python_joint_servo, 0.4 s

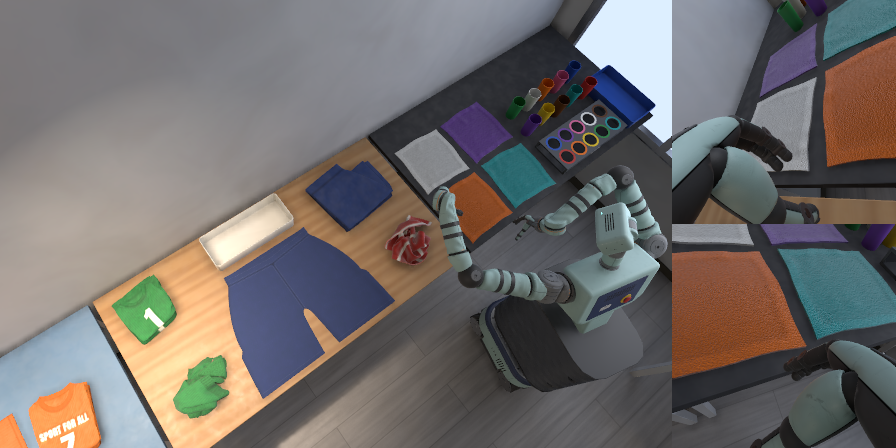R joints 146 22 -94 109 -112 82 -39, 412 149 856, -5 50 -86, 76 -54 -36, 81, tips 13 -10 103, 18 89 104, 3 90 105. L joints 84 90 -42 74 138 -90 -4, 624 430 934, 0 0 -100, -79 61 0, 45, tips 13 -11 104, 18 -68 105, 4 -68 105. Torso joints 83. Base. Camera 31 1237 2662, 35 -20 -92, -38 -92 5
right.servo_j([2.540, 0.393, -1.639, 1.902, -1.948, 1.426, -0.688])
right.gripper.move(0.081)
right.move_thumb(0.013, -0.010, 0.103)
right.move_index(0.018, 0.089, 0.104)
right.move_middle(0.003, 0.090, 0.105)
left.servo_j([1.461, 1.573, -0.733, 1.295, 2.401, -1.566, -0.062])
left.gripper.move(0.045)
left.move_thumb(0.013, -0.011, 0.104)
left.move_index(0.018, -0.068, 0.105)
left.move_middle(0.004, -0.068, 0.105)
torso.move(0.083)
base.move(0.000, 0.000, 0.000)

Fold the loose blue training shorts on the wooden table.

right.servo_j([2.386, 0.339, -1.433, 1.857, -1.882, 1.493, 0.093])
left.move_thumb(0.013, -0.010, 0.104)
left.move_index(0.018, -0.067, 0.106)
